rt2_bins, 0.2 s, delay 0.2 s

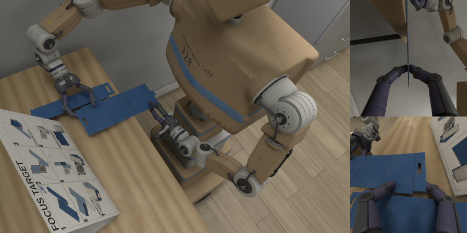R 432 -221 843, -13 77 -62, 99 10 -8, 60, tips 0 -38 146, 0 38 147. L 191 -119 812, 14 -99 1, -9 0 100, 0, tips 0 5 145, 0 -6 145. Base. Camera 519 359 1764, -35 -35 -87, -82 56 11

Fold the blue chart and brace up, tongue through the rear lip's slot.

0 128 128 125 131 122 134 136 128 128 128 128 127 128 128 128 128 129 129 128 255 128 128 128 128 128 128 128 128 128
